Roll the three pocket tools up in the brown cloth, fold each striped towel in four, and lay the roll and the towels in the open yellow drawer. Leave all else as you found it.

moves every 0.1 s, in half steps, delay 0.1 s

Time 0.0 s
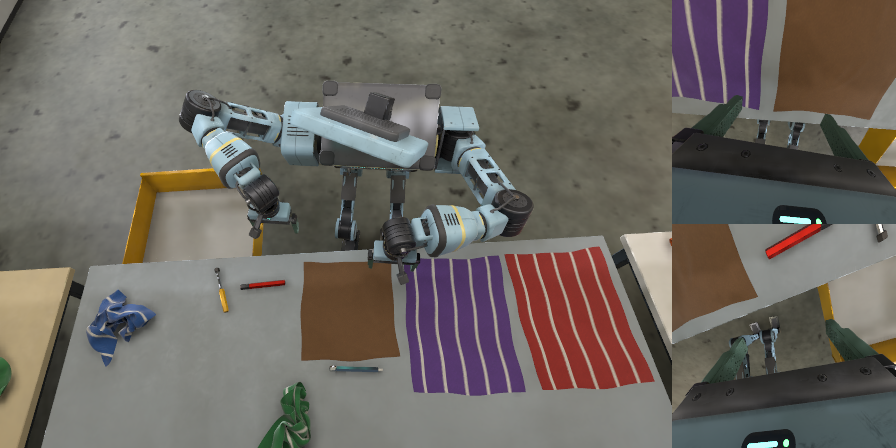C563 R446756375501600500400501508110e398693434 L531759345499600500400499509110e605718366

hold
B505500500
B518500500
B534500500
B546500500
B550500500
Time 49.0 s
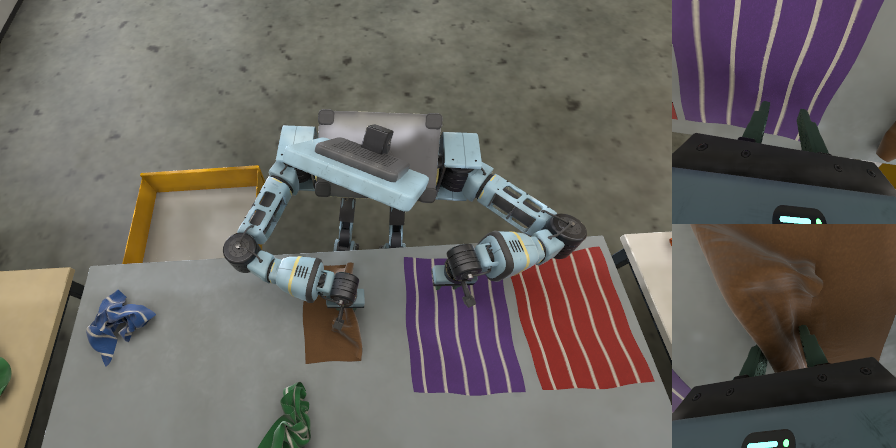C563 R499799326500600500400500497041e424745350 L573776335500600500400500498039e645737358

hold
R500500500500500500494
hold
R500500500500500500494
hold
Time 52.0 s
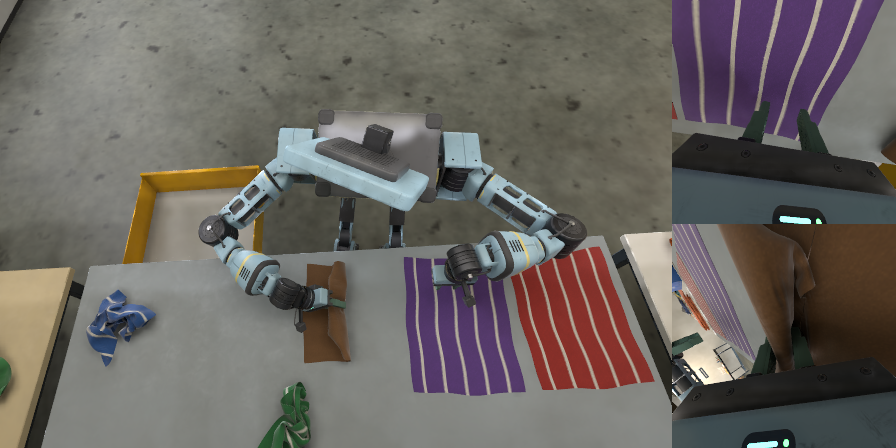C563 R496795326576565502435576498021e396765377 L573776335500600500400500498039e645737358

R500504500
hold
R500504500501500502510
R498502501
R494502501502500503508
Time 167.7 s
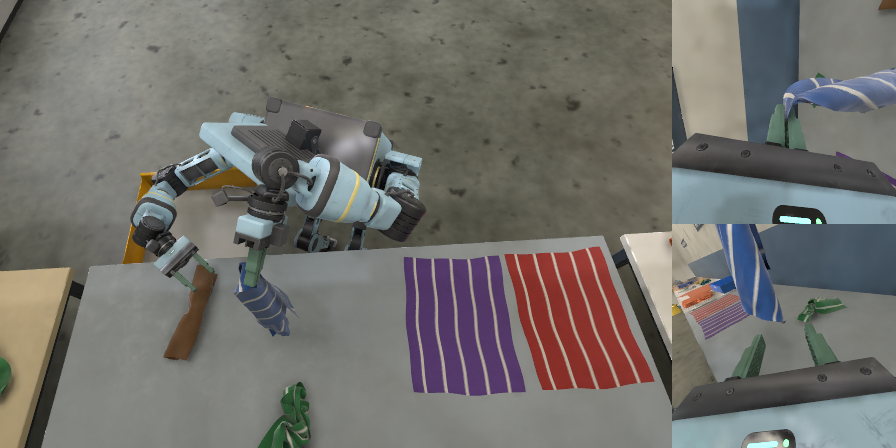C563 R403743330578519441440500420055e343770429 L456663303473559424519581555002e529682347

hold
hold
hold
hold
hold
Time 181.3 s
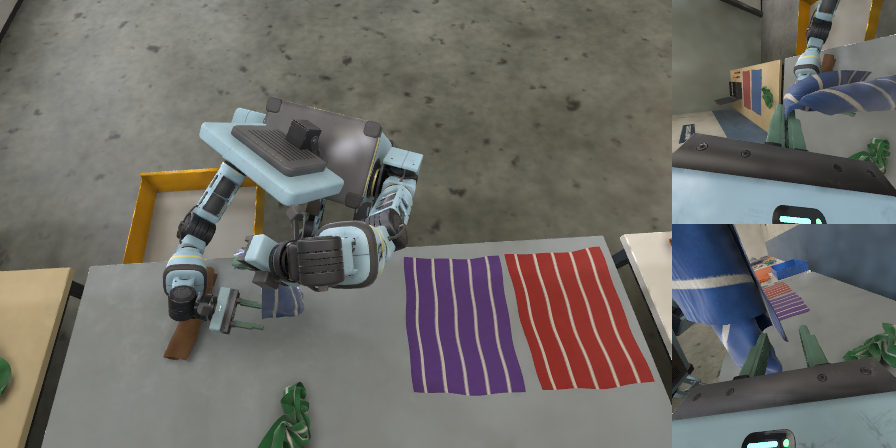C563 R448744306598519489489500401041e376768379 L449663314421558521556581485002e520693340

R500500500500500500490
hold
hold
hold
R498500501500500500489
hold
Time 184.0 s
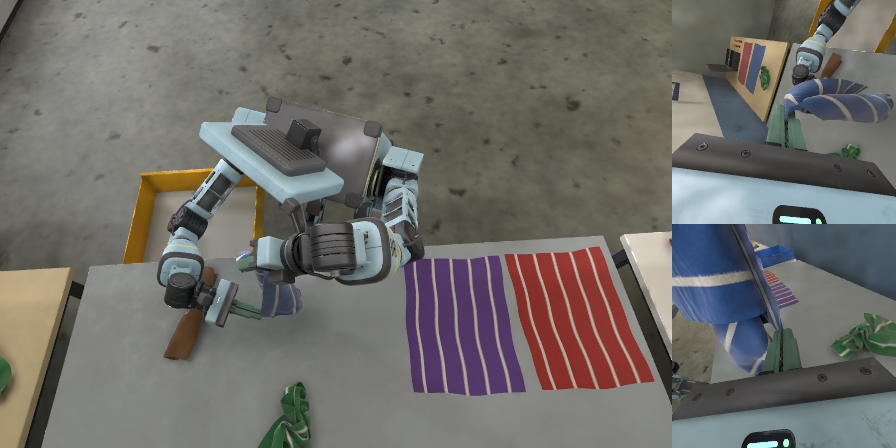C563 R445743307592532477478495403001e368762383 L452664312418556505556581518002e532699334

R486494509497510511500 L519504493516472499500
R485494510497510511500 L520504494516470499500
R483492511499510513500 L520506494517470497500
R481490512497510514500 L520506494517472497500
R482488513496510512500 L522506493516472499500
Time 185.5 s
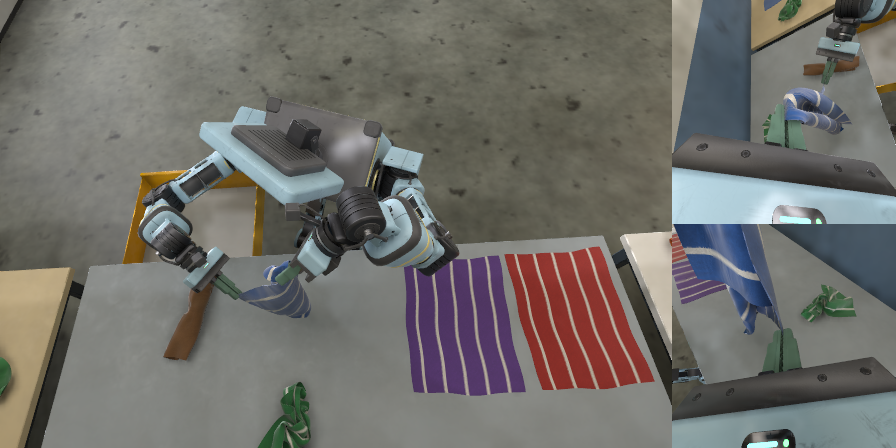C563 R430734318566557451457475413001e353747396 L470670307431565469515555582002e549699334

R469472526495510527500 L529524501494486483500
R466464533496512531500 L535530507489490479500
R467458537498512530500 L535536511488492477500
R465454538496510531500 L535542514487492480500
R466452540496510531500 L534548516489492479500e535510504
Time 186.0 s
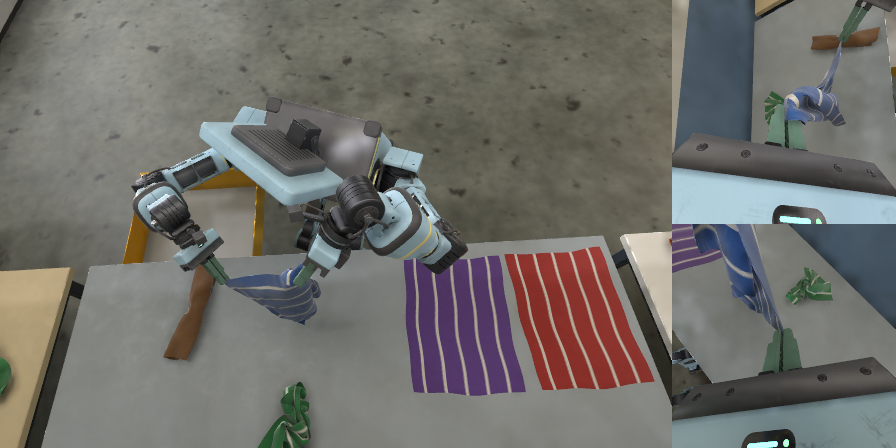C563 R421725327544569442456461419001e351733401 L478678309447572456515559579002e556700334

R470452542496512531500 L532552518489490479500
R475454544498512530500 L529550520489490479500
R482460539498510530500 L524550523491492478500
R488464538500510531500 L519554523492492476500
R495468541503510531500 L516560525494492475500
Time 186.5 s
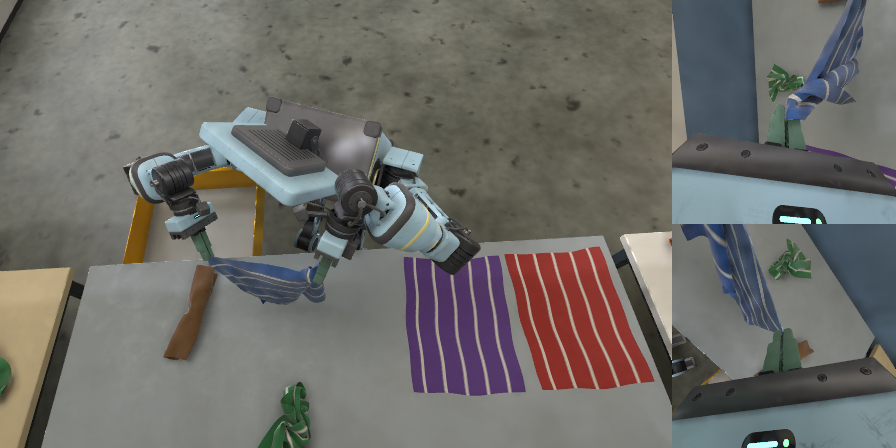C563 R414714338517575436461446425001e352719403 L486692314466576445521564574002e562702335

R498470542505510530500 L515562528496492474500
R497476537506510529500e523446502 L513556528497492473500e497494502
R496482531505510527500 L511546521498492475500e494488506
R497490518504506518500 L506526513500494486500e493490504
hold
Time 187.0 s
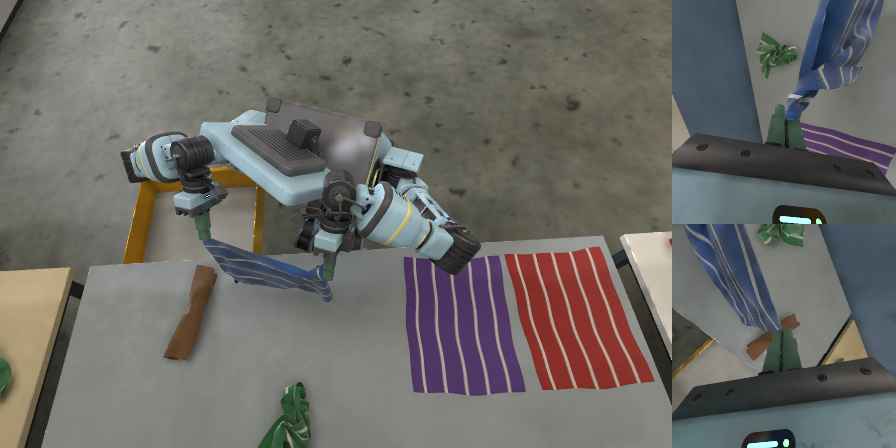C563 R413707347490579439470439427001e358707403 L490707320488579440529561574002e561701335

R499500498 L500500500
hold
hold
hold
hold
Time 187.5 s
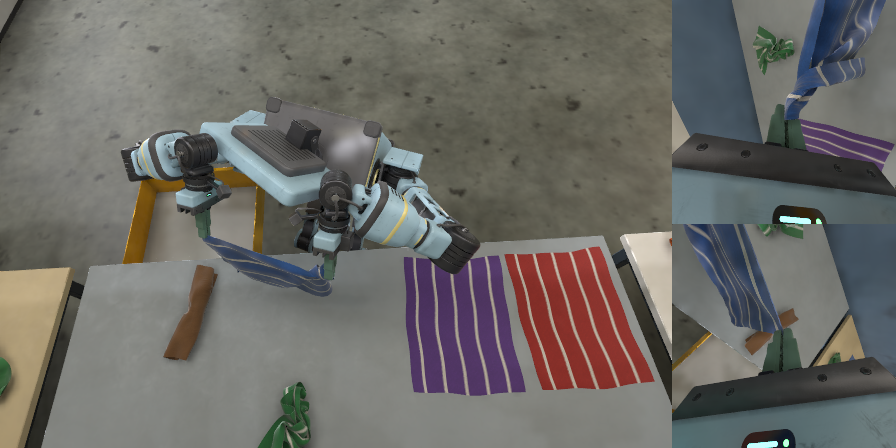C563 R413707347489579440470440426001e358707403 L490707320489579440529560574002e561701335

hold
hold
L500500500499500498500
hold
hold
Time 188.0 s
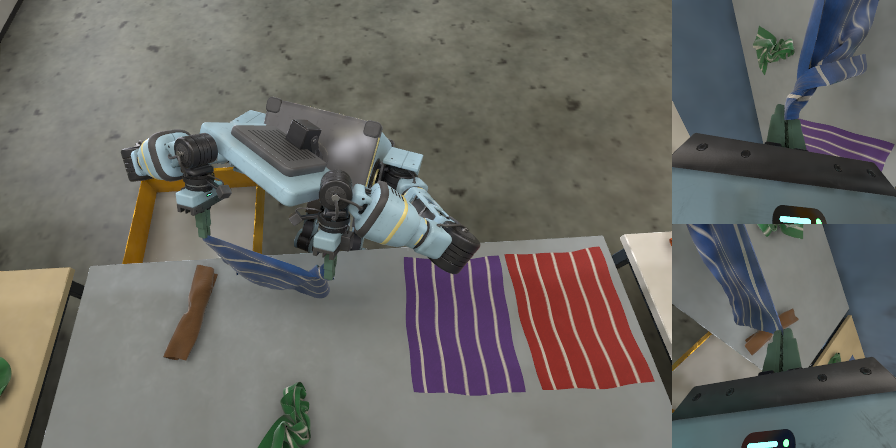C563 R413707347489579440470440426001e358707403 L490707320489579440530560574002e561701335

hold
hold
hold
hold
hold
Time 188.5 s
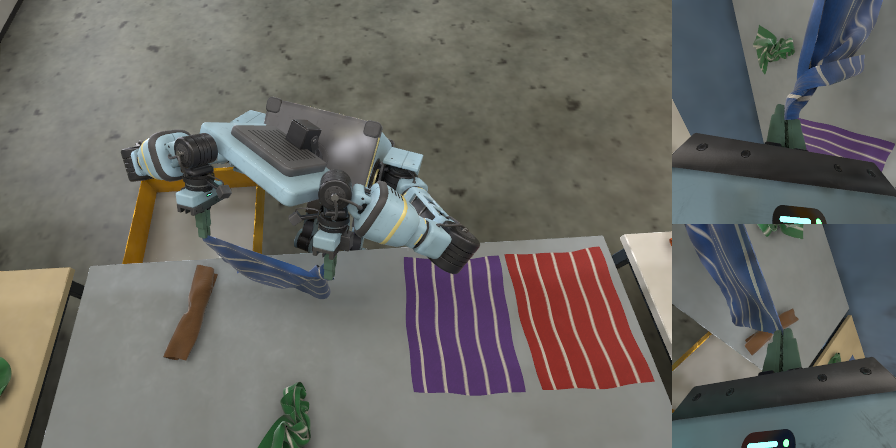C563 R413707347489579440470440426001e358707403 L490707320489579440530560574002e561701335

hold
hold
hold
hold
hold
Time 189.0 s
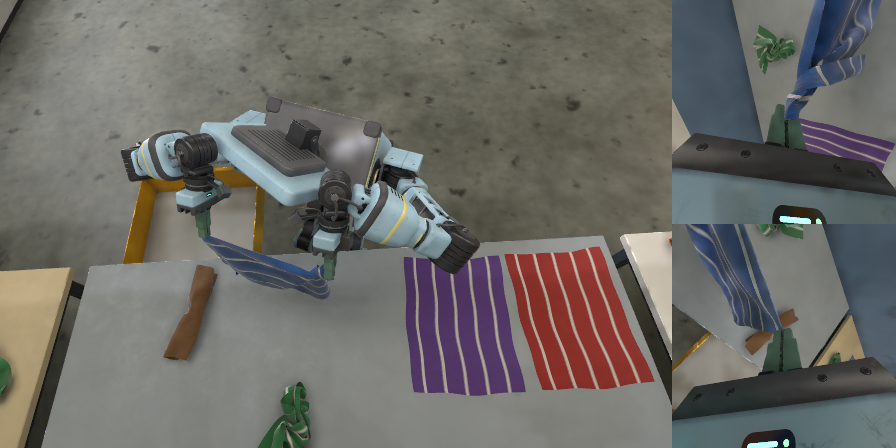C563 R413707347489579440470440426001e358707403 L490707320489579440530560574002e561701335

hold
hold
hold
hold
R497502492 L499502494498498497500
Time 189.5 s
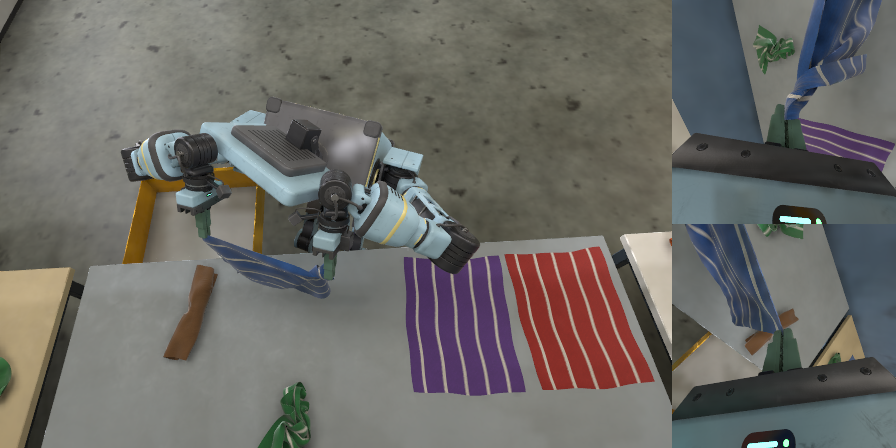C563 R413707347489579440470440426001e358707403 L490707320489579440530560574002e561701335

R493504485 L498504485495498492500e493490504
R489508479 L495506477493496488500e490488504
R487508475 L493508474493496488500e487492501
R486510471 L491510468495496489500e483498496
R486510466 L489510464494496490500e481500496
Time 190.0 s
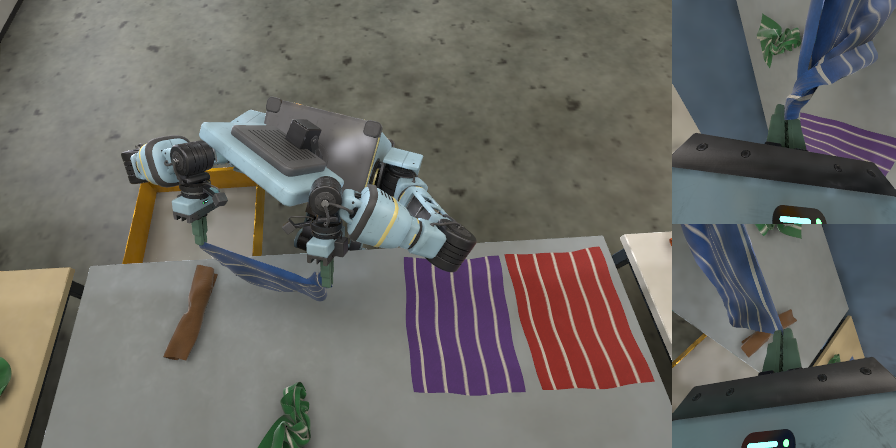C563 R411709341489579440470440426001e358709402 L488709314499577436533561572002e558699335

R484512463 L490512461494496490500e480502494
R481512462 L489512460493496488500e480502494
R481512462 L489512460493498488500
R481512462 L489512460493498488500
R484512463 L490512461494496490500
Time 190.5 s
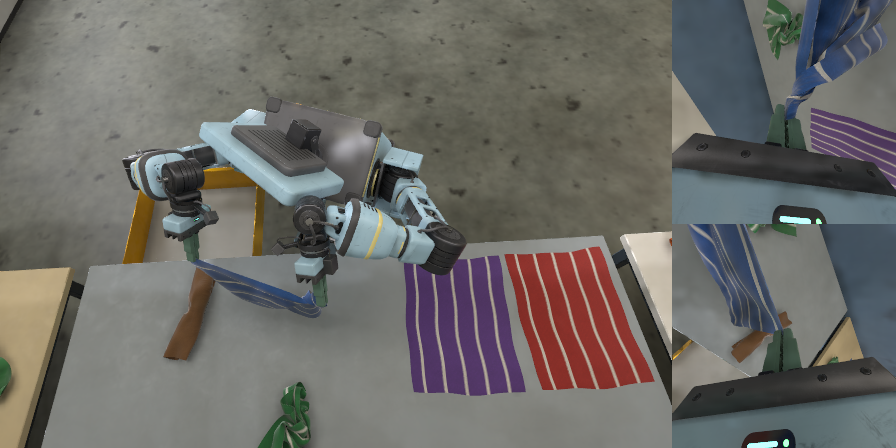C563 R406712331490579440470440426001e357712400 L485712303509572431537562569002e552700334

R485510465 L489510464495496489500
R485510469 L491508468494496490500
R486508474 L492508472493496488500
R489506479 L495506477493496488500
R492504484498502501500 L497504483494496490500
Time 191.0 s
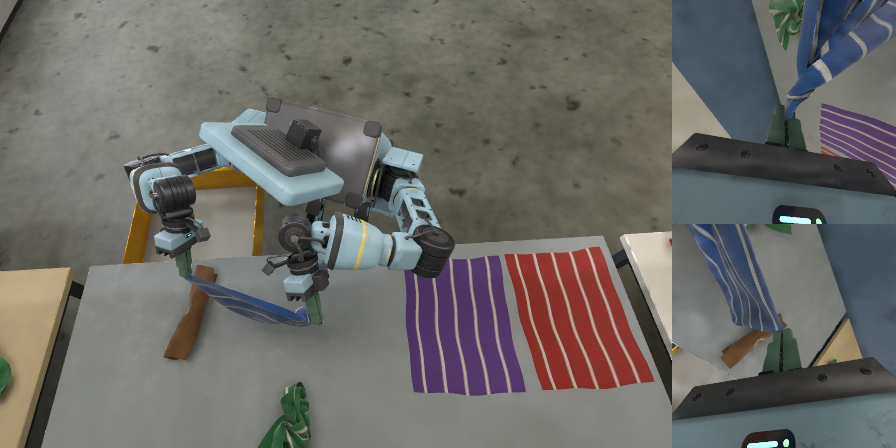C563 R403714323490579440470440426001e358714397 L483714295519567428540562568002e546700333

L499500491496498493500
R499502498 L501500497
hold
R500500500
hold
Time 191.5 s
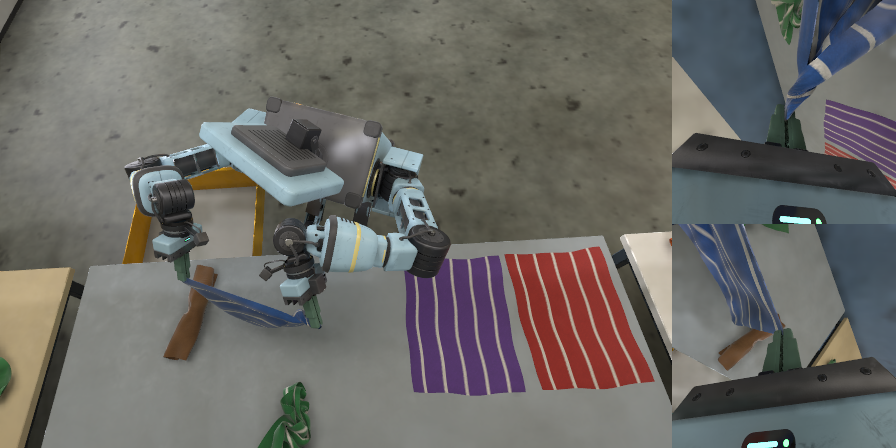C563 R402715322489579440470439426001e358715397 L482715294521565427541562567002e545700333

hold
hold
hold
hold
hold
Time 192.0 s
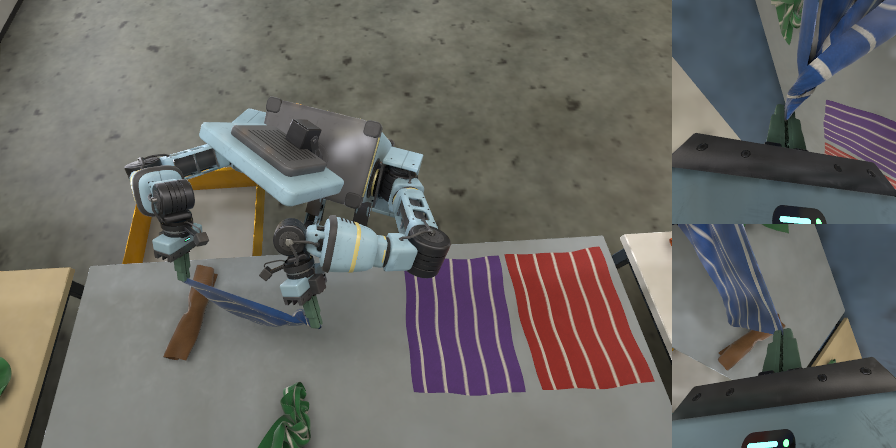C563 R402715322489579440470439426001e358715397 L482715294521565427541562567002e545700332

hold
hold
hold
hold
hold
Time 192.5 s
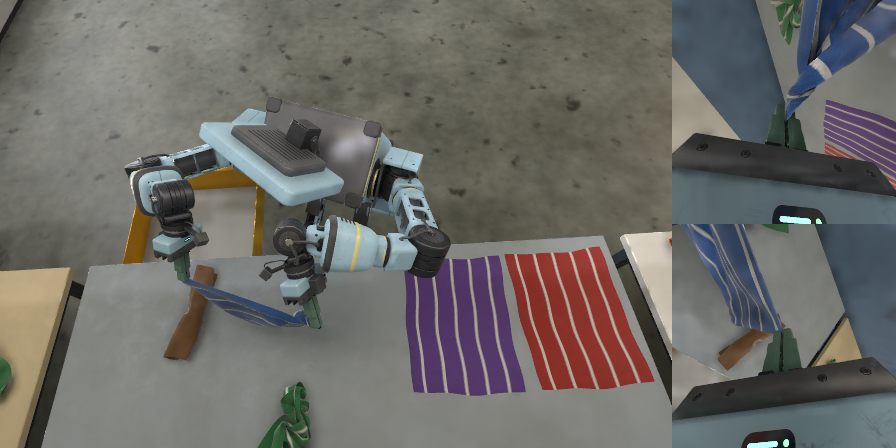C563 R402715322489579440470439426001e358715397 L482715294521565427541562567002e545700332

hold
hold
hold
hold
hold
L500500500505512492500
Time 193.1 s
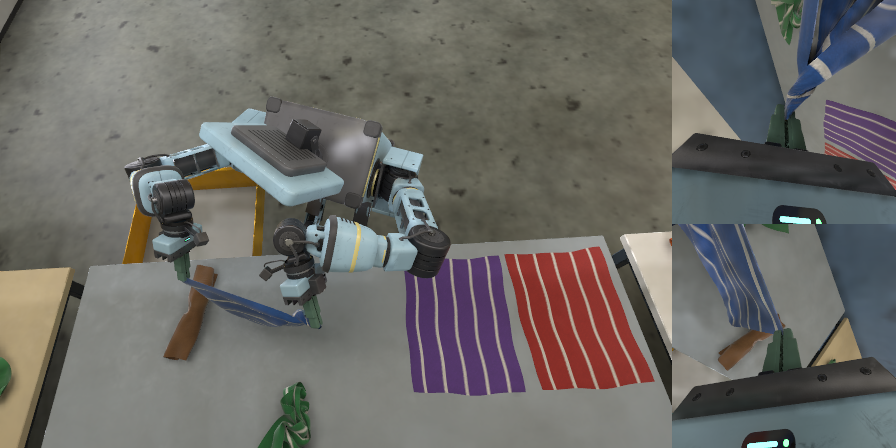C563 R402715322489579440470439426001e358715397 L482715294521565427541562567002e545700332

L499500498508524486500
L499500498508528483500
L500500500510528482500
L500500500510528482500e515496505
L500498500508528483500
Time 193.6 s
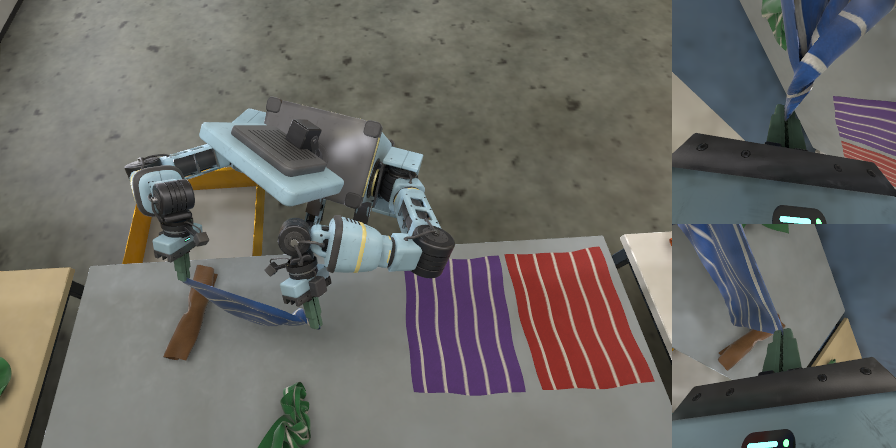C563 R402715322489579440470439426001e358715397 L482715294515568428563550560002e548700333

L502500499508530483500
L502500499510530482500
L499500498510528482500
L500500500509526485500
L500500500509528485500
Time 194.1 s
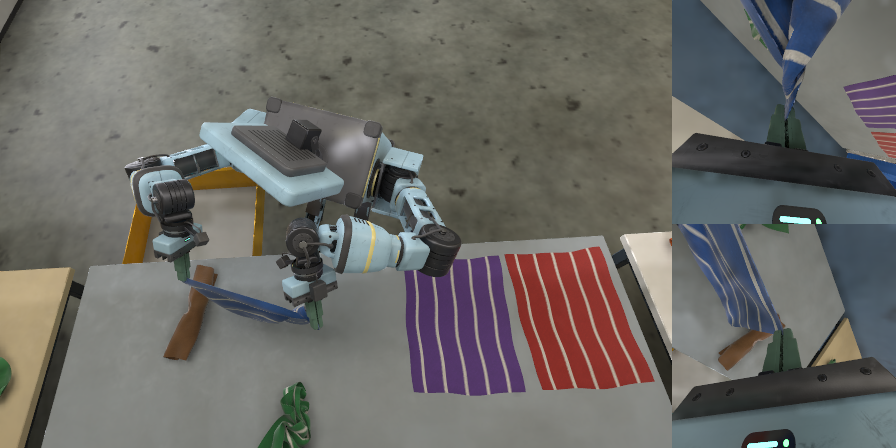C563 R402715322489579440470439426001e358715397 L482714293507572431584534544002e552701333

L502500499510528482500
L502500499510528482500
L500500500508528483500
L501500502508528483500
L503502501510528482500e507496503
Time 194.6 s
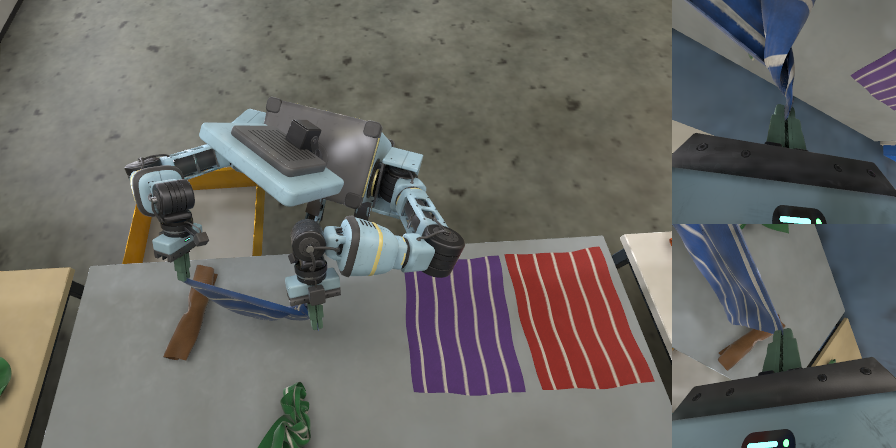C563 R402715322489579440470439426001e358715397 L482714293501577436596516522002e553701333

L503500501510528482500
L501500502508526483500
L500500500505518490500
L500500500
hold
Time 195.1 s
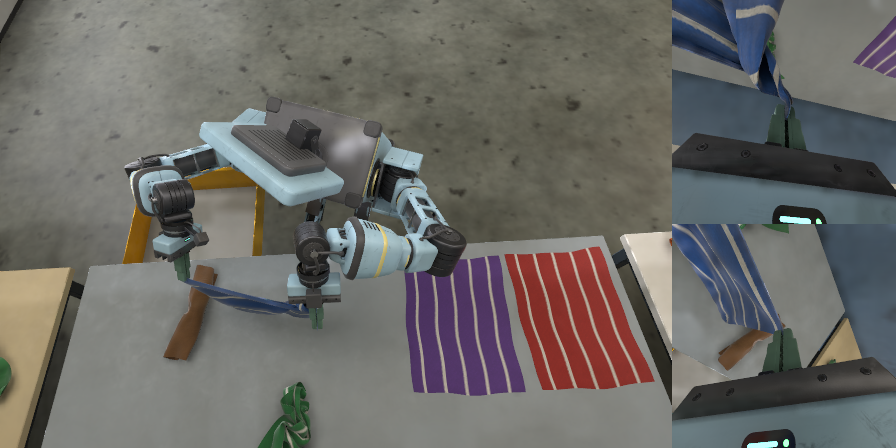C563 R402715322489579440470439426001e358715397 L483714294499581441600503502002e554701333

hold
hold
hold
hold
hold
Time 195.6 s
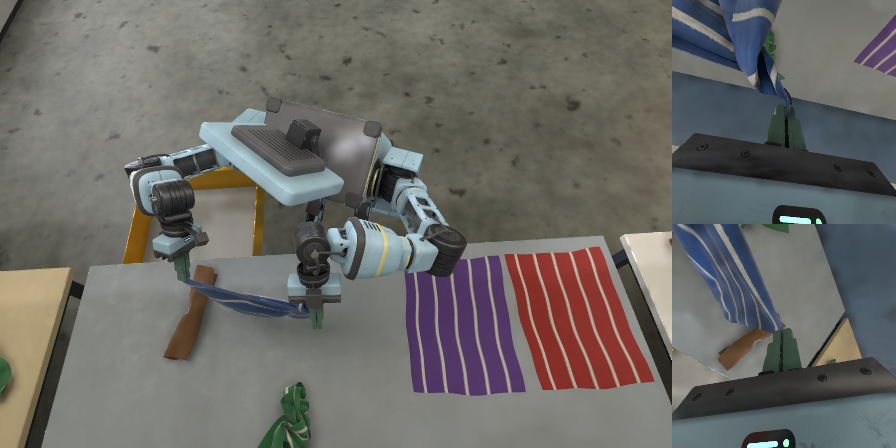C563 R402715322489579440470439426001e358715397 L483715294499581441600503502002e554701333

hold
hold
hold
hold
hold
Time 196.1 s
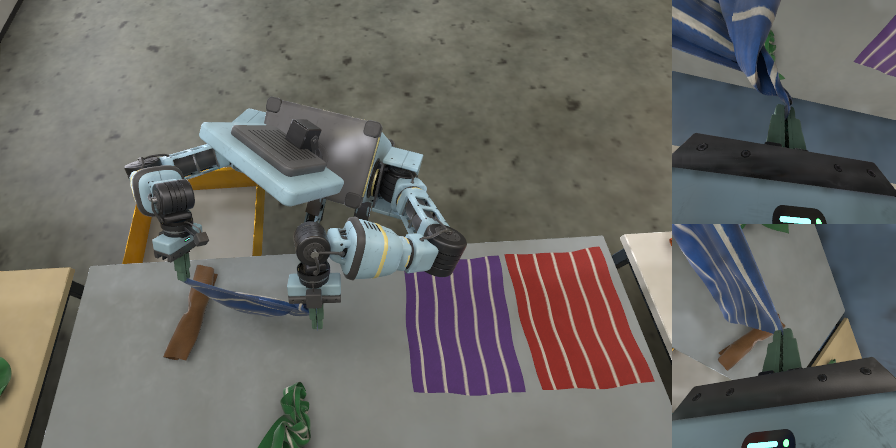C563 R402715322489579440470439426001e358715397 L483715294499581441600503502002e554701333

hold
hold
hold
hold
hold
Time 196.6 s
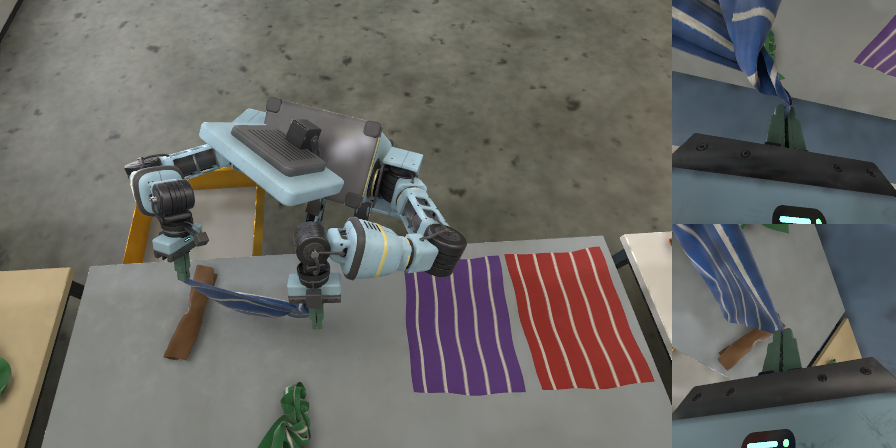C563 R402715322489579440470439426001e358715397 L483715294499581441600503502002e554701333

hold
hold
hold
hold
hold
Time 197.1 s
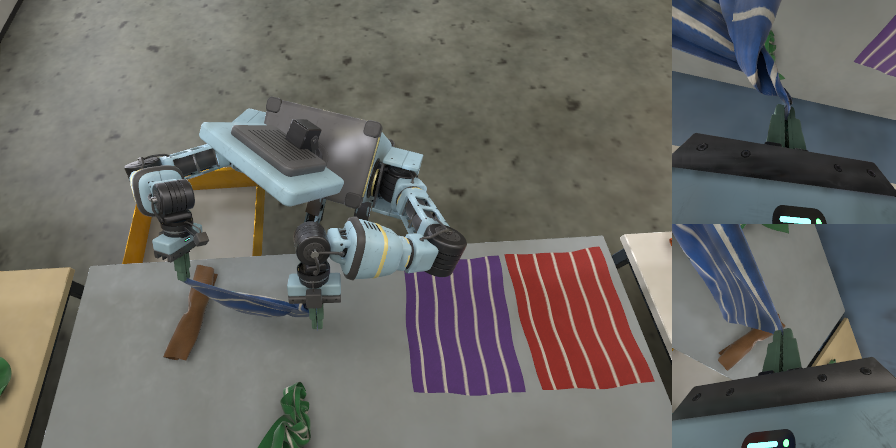C563 R402715322489579440470439426001e358715397 L483715294499581441600503502002e554701333

R502494499498500501500 L498506501506494510500
R506486499497500502500 L495512503516490521500
R510480496495500503500 L492516503519490526500
R511476495495500503500 L492516503519488526500
R514472496494500501500 L490518504519488526500
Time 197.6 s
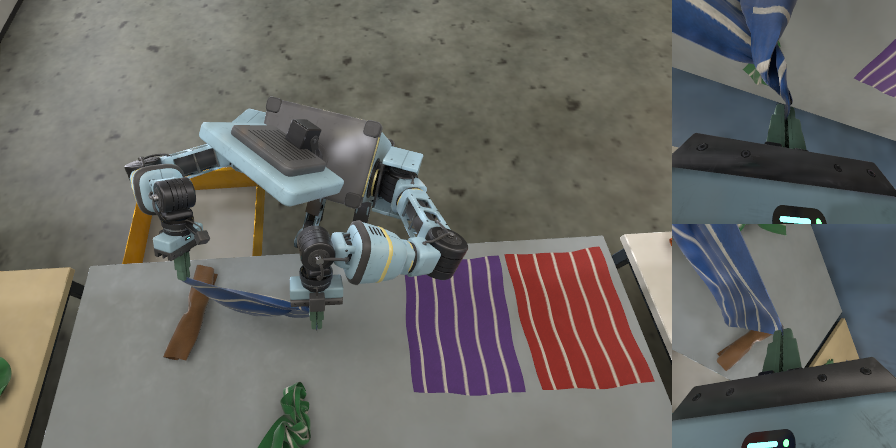C563 R404712321488577438471437428001e360713396 L481717294490586449598517510002e556705332

R514470496 L489520502520488528500
R516468495496500500500 L489522502520488528500e518520496
R518464496495500503500e518474498 L488522503517488527500
R518462496495500503500 L488524503517488527500
R518462496494500501500 L486524504519490526500
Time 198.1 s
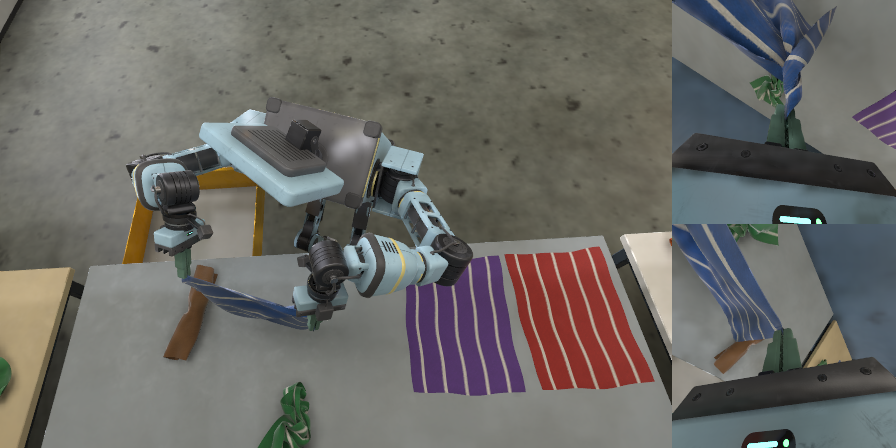C563 R408703320487574435472434431001e365707395 L478723295473589463589537525002e560711330

R518464496494500501500 L487524501519490526500
R518462496494500501500 L485524502519488526500
R518464496 L487524501520488528500
R518466496496500500500 L485522502520488528500
R516470495494500501500 L485520502517488527500
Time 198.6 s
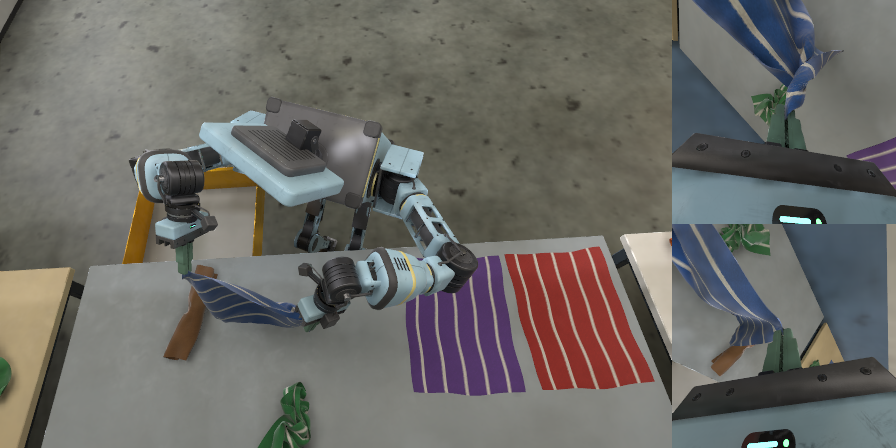C563 R413693319486572432472431433001e371701393 L475729296455586475574552542002e565720328

R514470496495500503500 L484518505519488526500
R514472496494500501500 L484518505522490524500
R516476495 L483518506524490520500
R514478496497500499500 L478518507526492519500e506518499
R514476496496500498500 L476518508527492521500e506520499
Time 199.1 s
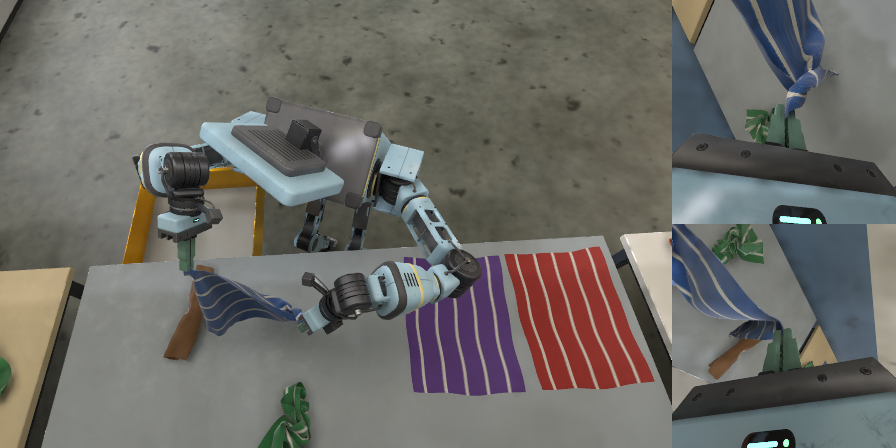C563 R417686318485569429473428436001e375697392 L470734297439578486558556560002e568727328

R515476498494498499500 L474518511527492521500
R516476495 L472518513526492519500
R514474496496500498500 L468518513526492519500
R515476498496500498500 L468518513527492521500
R514478496494500499500 L469516515527492521500
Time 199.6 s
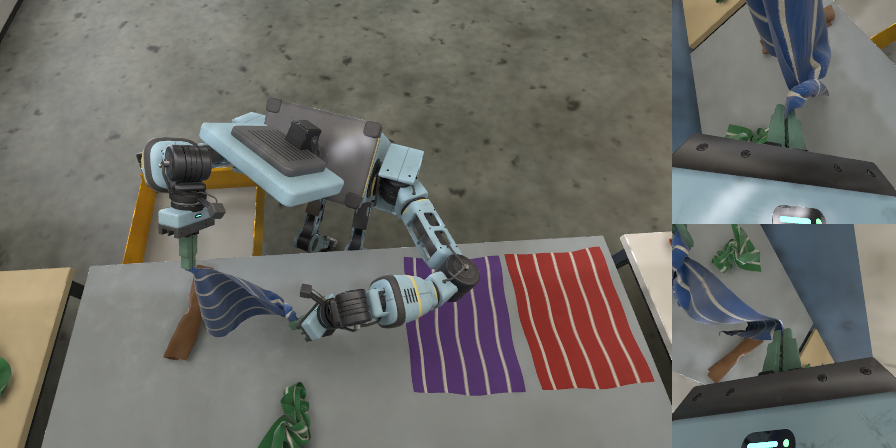C563 R421679317487567426472426438001e380694391 L463739300426567500543547577002e568735326

R516478495 L466516514526492519500
R514478496496498498500 L466516514526492519500
R512480497494498499500 L466514514527492521500
R512482497e510486505 L468514513527492521500
R514482496497500499500 L468514513528492518500
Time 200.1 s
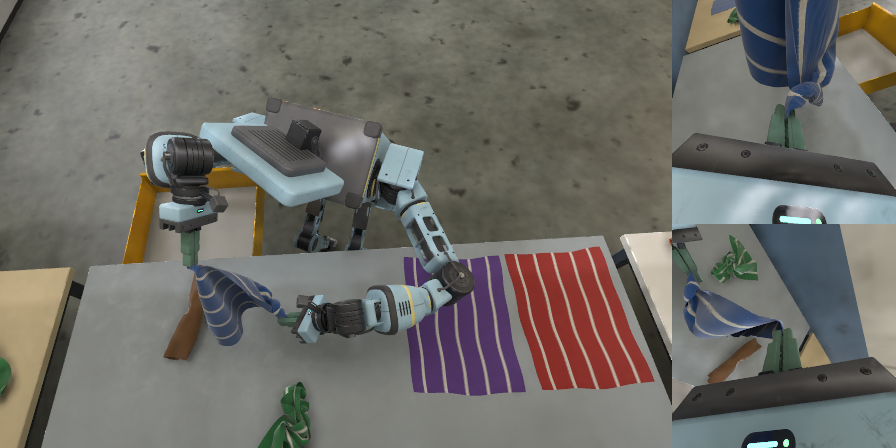C563 R425674316488564424472424441001e384691391 L454743304414551510530533590002e567744326

R512482497496500498500 L472510513526492519500
R510484496494498499500 L474510511527492521500
R508486497 L475508509527492521500e502530503
R508488497497500499500 L478506509526492519500
R508490497496500498500 L483504506526492519500
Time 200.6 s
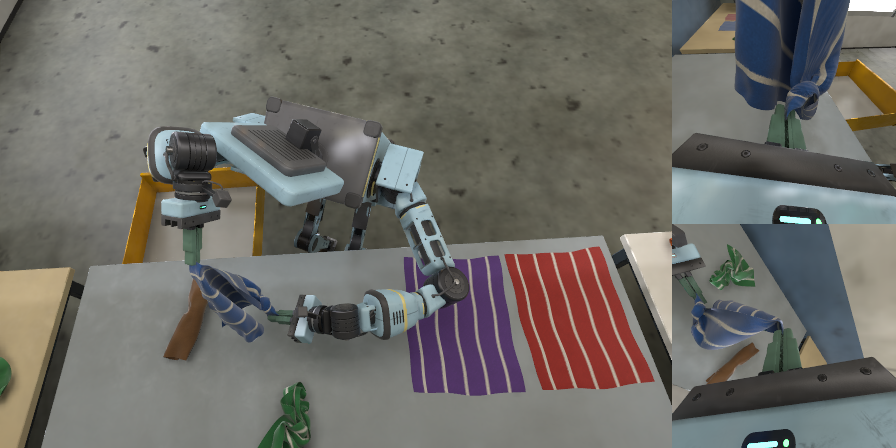C563 R428670315490562422472423443001e387689391 L446745307406531514519513597002e567752326

R506490499 L488502503526492519500
R502494499497498499500 L492502503516496511500
hold
hold
hold
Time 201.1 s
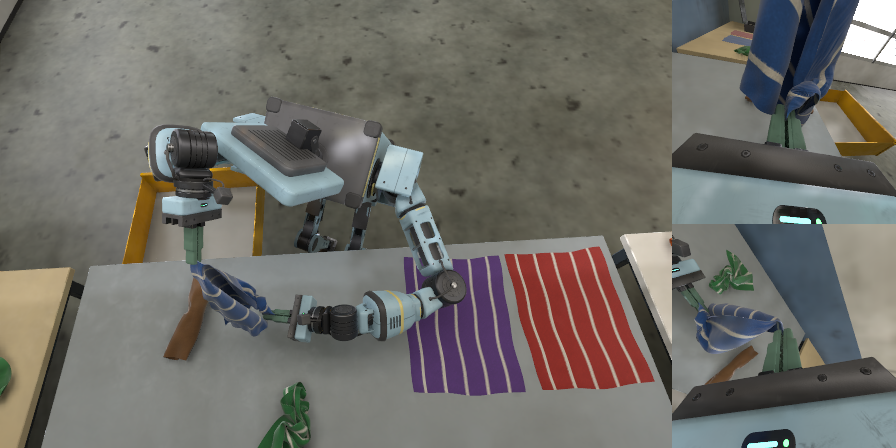C563 R429668315491560421471422444001e387689391 L444746307403520514514500599002e567757327

hold
hold
hold
hold
hold
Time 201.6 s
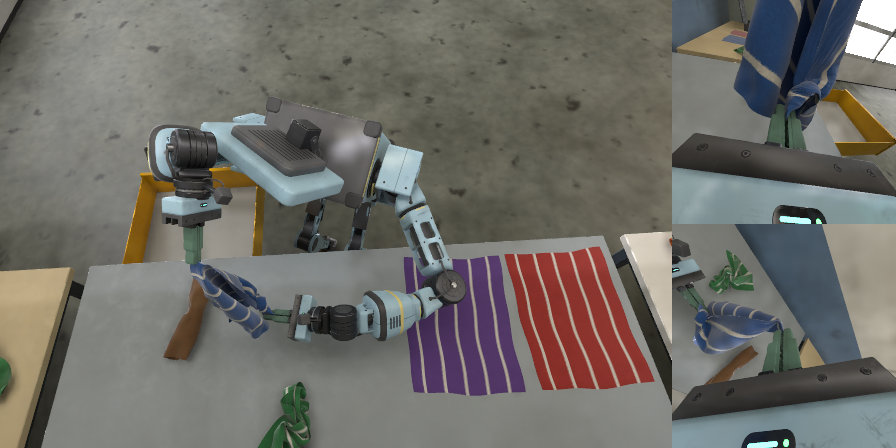C563 R429668315491560421471422444001e387689391 L444746307403520514514500599002e567757327

hold
hold
L500500500500500500523
hold
hold
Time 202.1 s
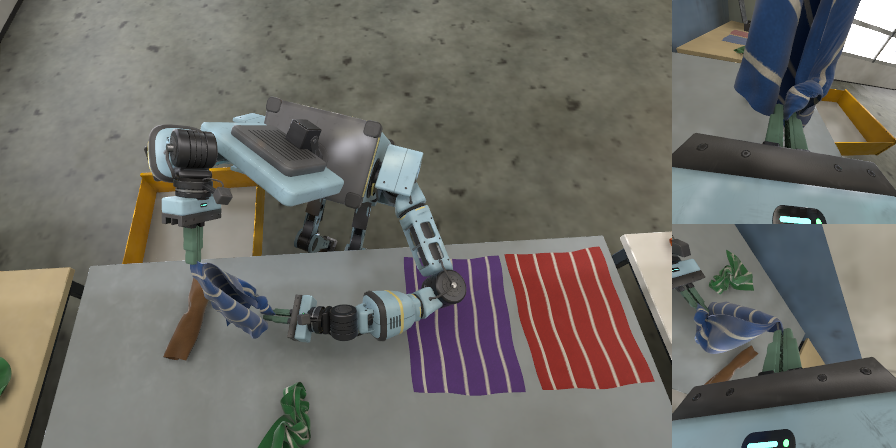C563 R429668315491560421471422444001e387689391 L444746307403520514514500599019e567757327

hold
L500500500500500500525
hold
hold
hold
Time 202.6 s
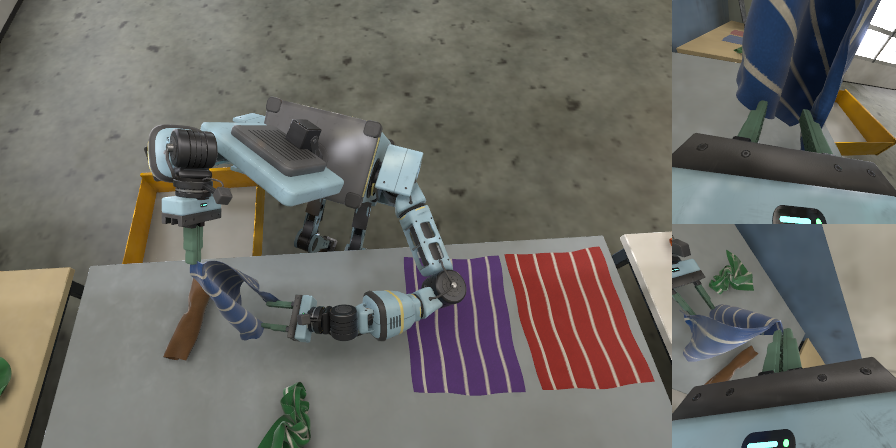C563 R429668315491560421471422444001e387689391 L444746307403520514514500599050e567757327

L504500500500500500506
L512498497
L531494493
L552488489
L568486484e548496520
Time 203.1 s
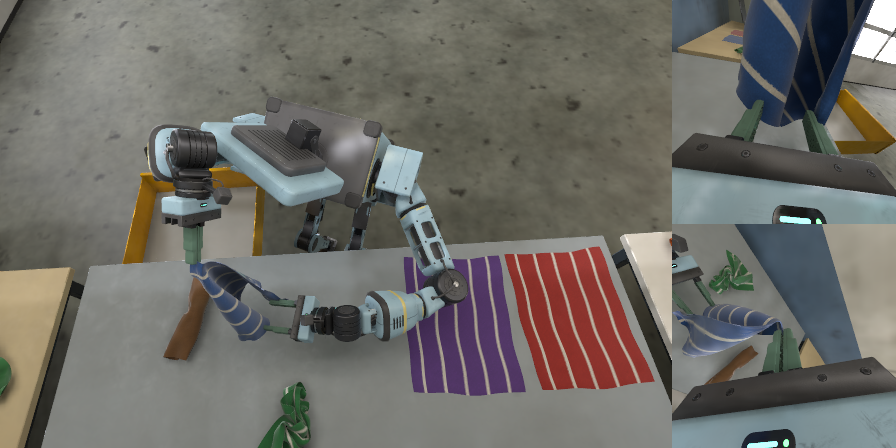C563 R429668315491560421471422444001e387689391 L449745306403520514514500599056e571758329

L575484481e553494524
L574484482500500500503e548496524
L566486485e540498522
L545490488e526498515
R500500500 L520496494
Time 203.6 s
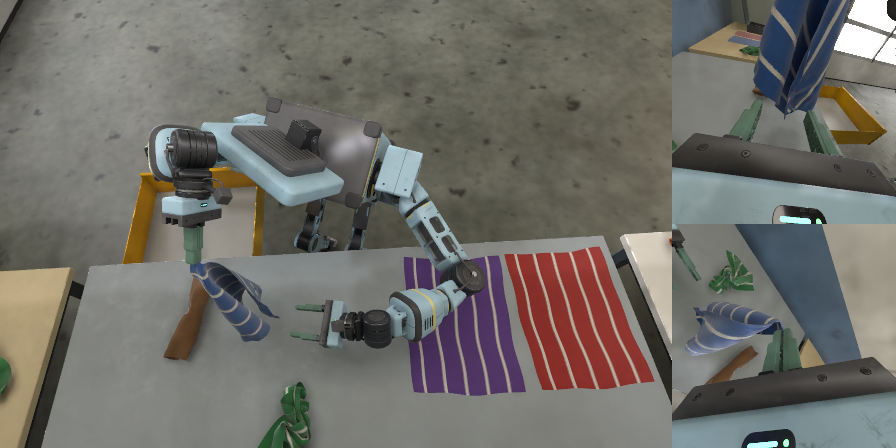C563 R429668315491560421471422444001e387689391 L468741302403520513514501599059e582756334

hold
hold
hold
hold
hold
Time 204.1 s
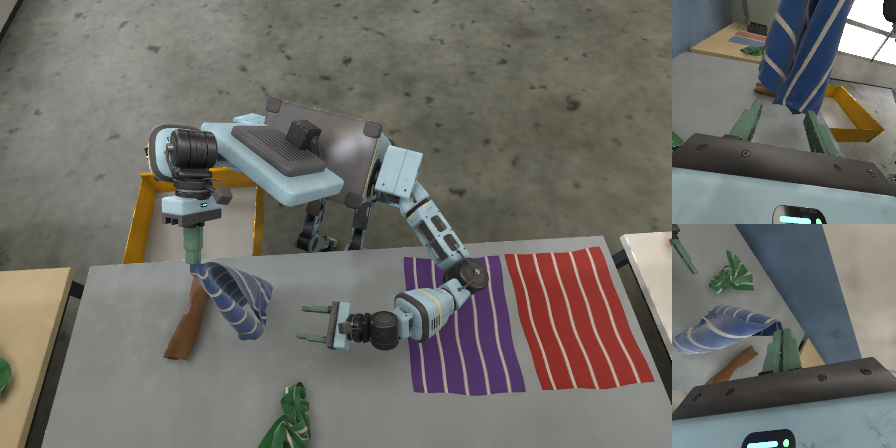C563 R429668315491560421471422444001e387689391 L469741302403520514514500599059e583756334

hold
hold
hold
hold
hold
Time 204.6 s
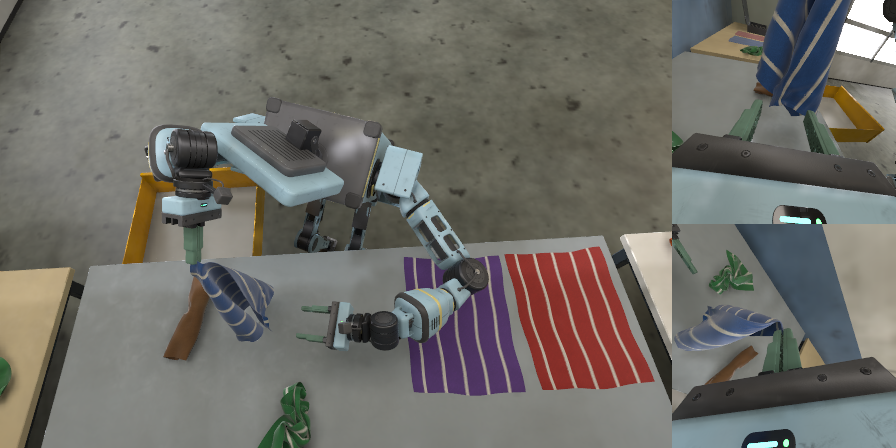C563 R429668315491560421471422444001e387689391 L469741302403520514514500599059e583756334

hold
hold
hold
hold
hold
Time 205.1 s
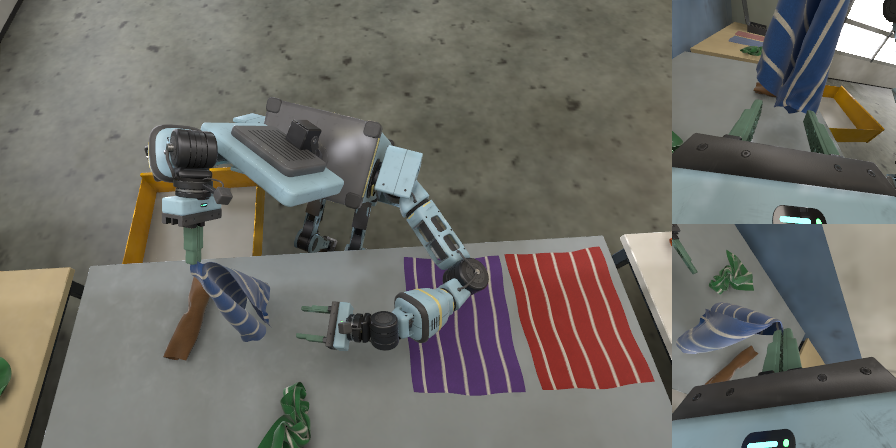C563 R429668315491560421471422444001e387689391 L469741302403520514514500599059e583756334

hold
hold
hold
hold
hold
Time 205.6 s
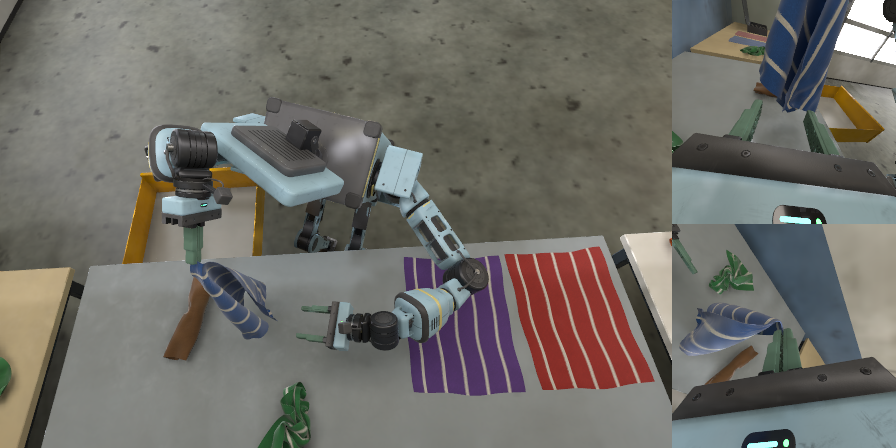C563 R429668315491560421471422444001e387689391 L469741302403520514514500599059e583756334

hold
hold
hold
hold
hold
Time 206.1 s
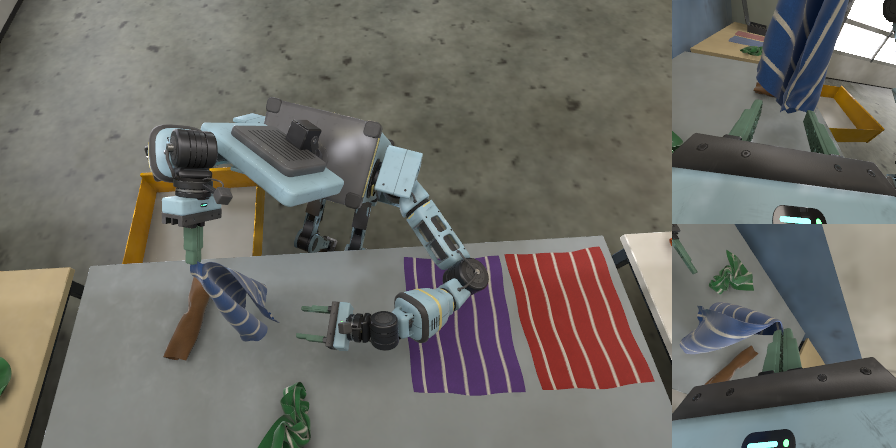C563 R429668315491560421471422444001e387689391 L469741302403520514514500599059e583756334

hold
hold
hold
hold
hold
